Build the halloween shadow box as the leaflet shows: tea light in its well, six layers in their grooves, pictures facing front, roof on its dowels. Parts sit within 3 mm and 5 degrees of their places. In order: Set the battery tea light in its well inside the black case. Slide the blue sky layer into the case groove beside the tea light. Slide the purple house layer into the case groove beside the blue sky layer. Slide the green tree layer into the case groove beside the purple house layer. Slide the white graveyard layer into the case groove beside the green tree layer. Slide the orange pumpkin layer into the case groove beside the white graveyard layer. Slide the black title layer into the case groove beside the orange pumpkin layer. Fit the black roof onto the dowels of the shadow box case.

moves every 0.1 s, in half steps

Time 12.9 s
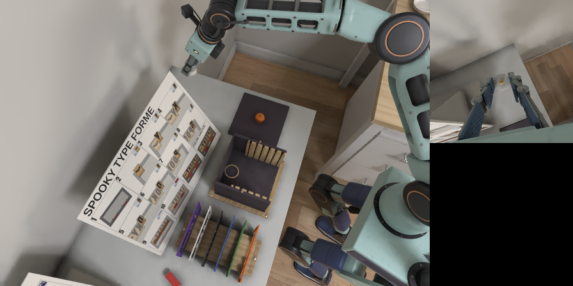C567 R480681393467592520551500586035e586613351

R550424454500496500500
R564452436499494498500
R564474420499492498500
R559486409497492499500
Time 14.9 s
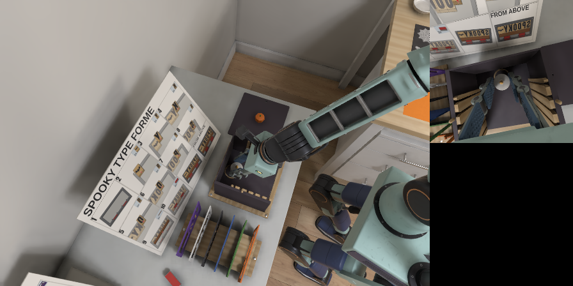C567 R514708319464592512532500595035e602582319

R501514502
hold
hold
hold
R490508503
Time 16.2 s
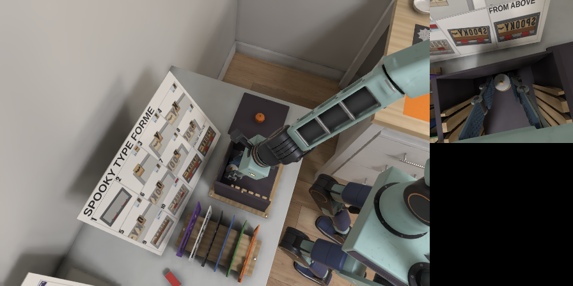C567 R511715320464592512533500595035e595586322

R500506500
hold
R500502500
hold
hold
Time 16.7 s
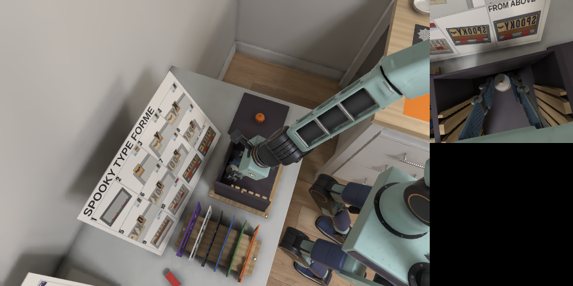C567 R511716320464592512533500595035e594586322

R500502500500500500513
hold
hold
hold
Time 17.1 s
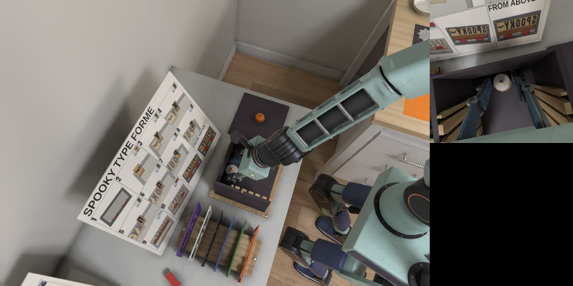C567 R511716320464592512532500595048e594586322

hold
hold
R507472496
R513440495
R516414496
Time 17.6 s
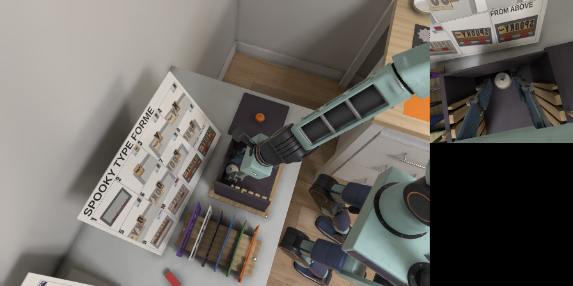C567 R512710320464592513533500595048e600583319

R510402497e575476475
R504396495e570482479
R501398493499496498500
R496414479499484498500
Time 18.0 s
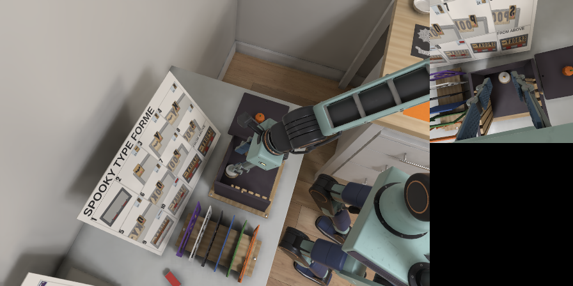C567 R514690319463592513532500595048e615579314

R493438465498470501472
R491462457497464504500
R491482457499462503500
R489494456498462501500
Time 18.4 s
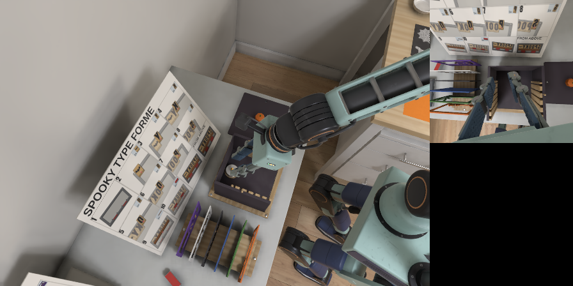C567 R512678311460592503508500600026e620582323

R489500456496464502500
R491504457497464504500
R493504456499462503500
R492504454499462503500
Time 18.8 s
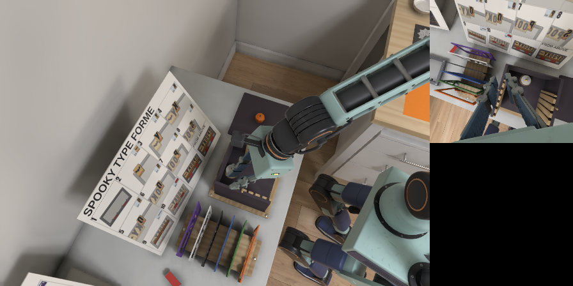C567 R510679301460591490479502598020e617588334

R490504455499464503500e475528540
R490504455496462502500e472530537
R491504457496462502500e470534538
R491504457499462503500e466536538
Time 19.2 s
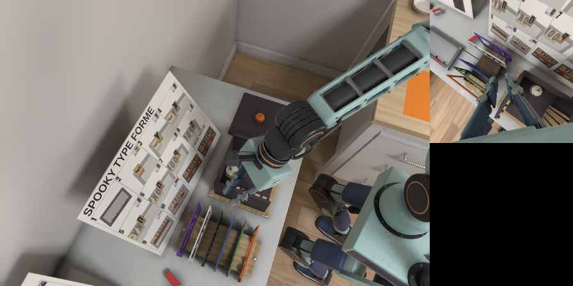C567 R508679291463590478453502588020e611594342

R492504454499464503500
R492504454499464503500
R491504457497464504500
R493504456497462504500
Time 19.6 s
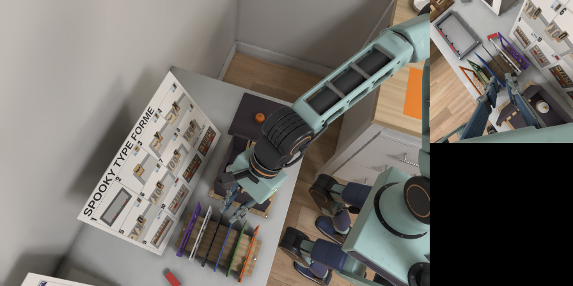C567 R506680281469589468430501572020e602602349

R493506456499462503500
R493508456499464503500
R491514457498464501500
R493524461498468501500
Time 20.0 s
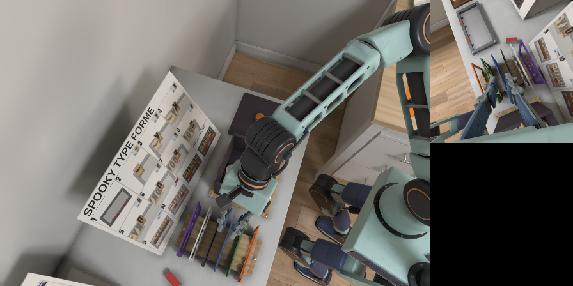C567 R505682273476589460415501552020e590611352

R494530467499472503500
R497528481499482503500
R498520492
R499510498
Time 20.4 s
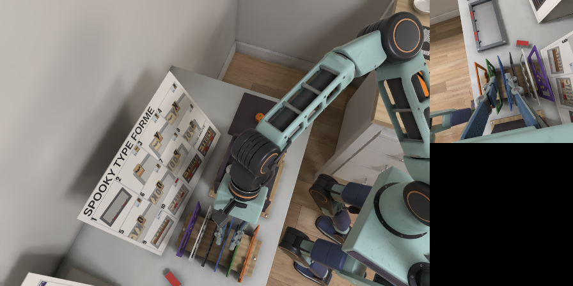C567 R504688267483588456407500536020e584617353

hold
hold
hold
R499518503
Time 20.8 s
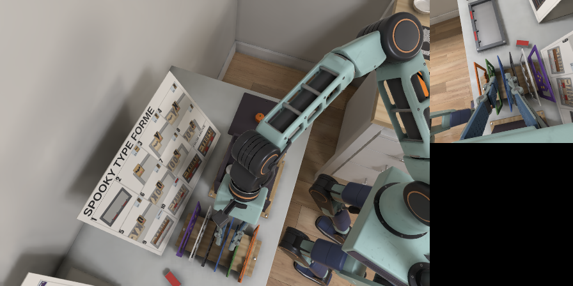C567 R504689267483588456407500537020e584617353

R497536504
R496540502
R498532501
R500520500
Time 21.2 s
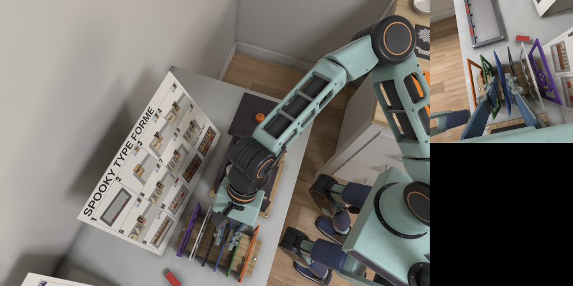C567 R503696267483588456407500537020e582620354

hold
hold
R498498501500500500480
hold
R500500500
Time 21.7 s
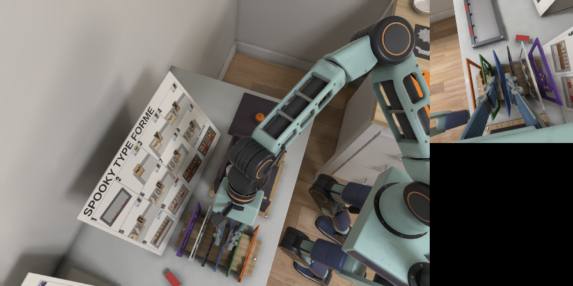C567 R503697268483588456407500537020e581620354

hold
hold
hold
hold
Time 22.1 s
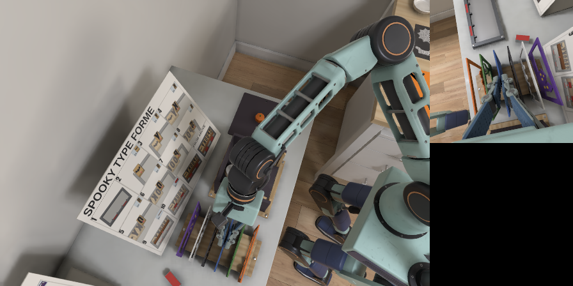C567 R503697267483588456407500537005e582620354

hold
hold
hold
hold
hold
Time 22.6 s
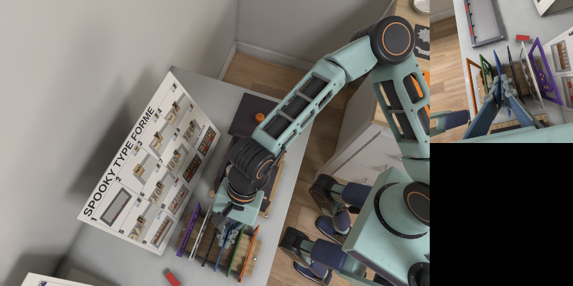C567 R503697267483588456407500537002e582620354

R500470500
R500438500
R502412499
R499402498500498500500
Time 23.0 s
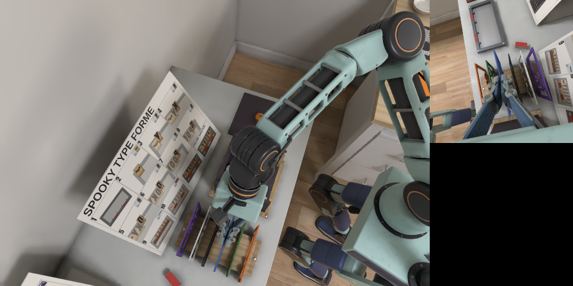C567 R503683268482588456407500537002e584616353

R500394500
R503398505
R510412533
R517434563502500499500e541488510
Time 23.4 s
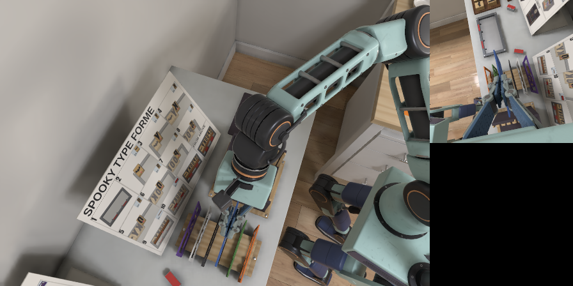C567 R505662273482588456407499536002e588611351

R522466590e549502524
R526490599503500496500
R526500606
R527500605503498496500
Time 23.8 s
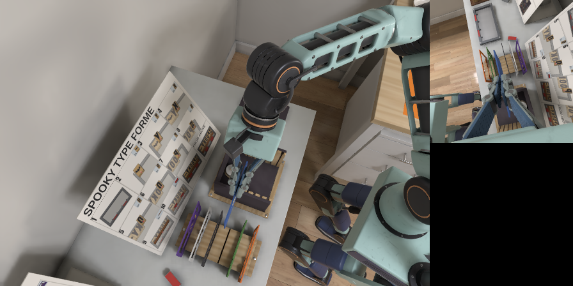C567 R510659294483589457407500536002e599613357

R527502605505498497500
R525506602505500497500
R523516589
R519528576503500496500
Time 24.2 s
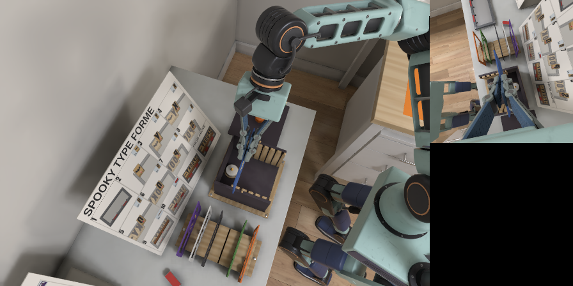C567 R516661315485590459407501536002e608618362

R511530544
R503522514
R500512500
hold
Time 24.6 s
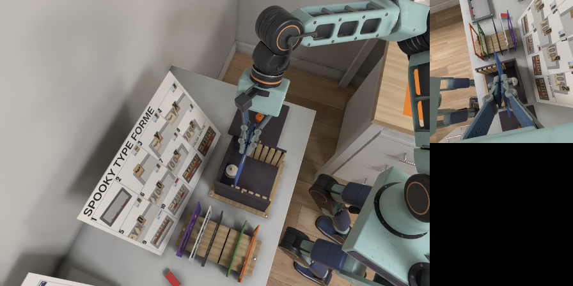C567 R516665318486590460407501536002e610620364

hold
hold
R500506504501500502500
R501510506
R501510506499500503500
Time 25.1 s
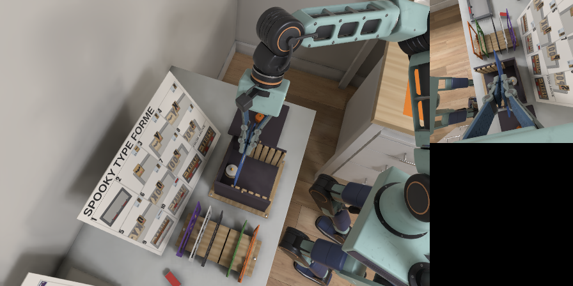C567 R516666319485590460407500536002e611621364

R499510503
R500510500
R499510498
R499510498
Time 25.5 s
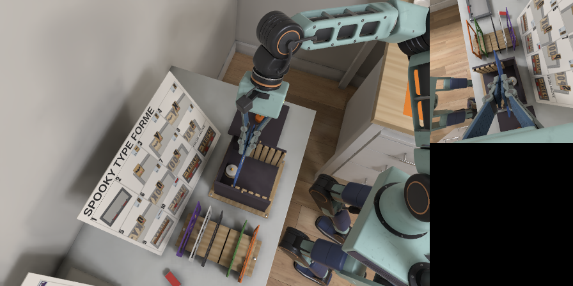C567 R516669319484590460407500536002e611622365

R499510498
R500514500
R502522504496500502500
R504540507495502503500
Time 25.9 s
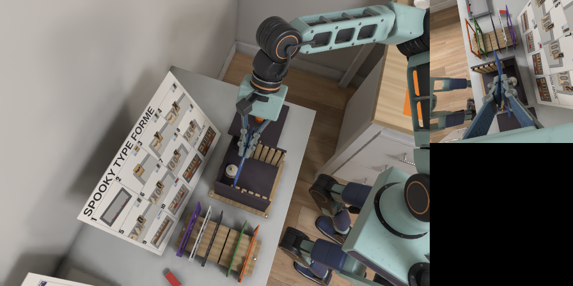C567 R517673319484589458407500536002e612624366

R503558510493500504500
R501574506
R500582504498500501500
R499572503
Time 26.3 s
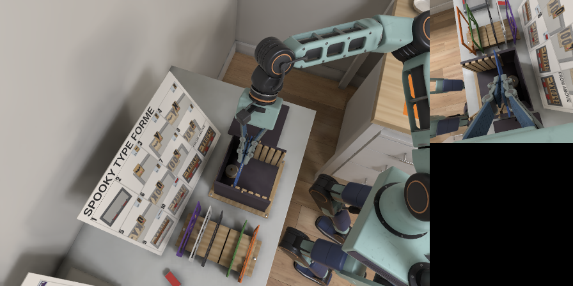C567 R517689320483588456407500536002e614633370

R501556502
R500538500
R500520500
R500508500
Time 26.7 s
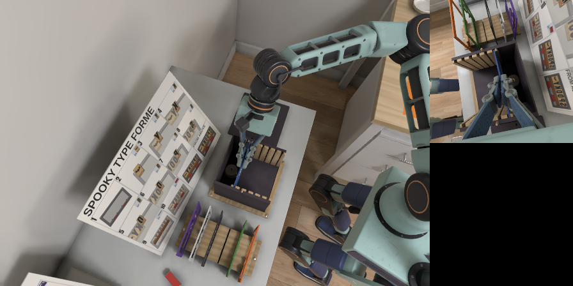C567 R517696320482588456407499536002e614636371

hold
hold
R501504502500500500510
R501504502500500500503
hold
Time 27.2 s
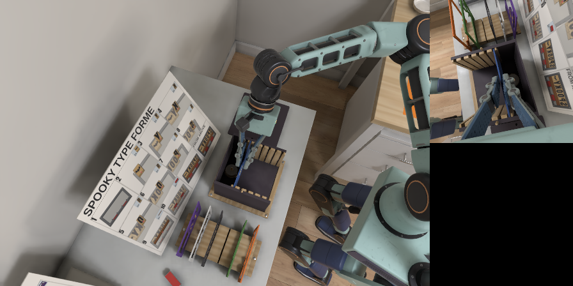C567 R517696320482588456407499536008e614636371

hold
hold
hold
hold
R500474500
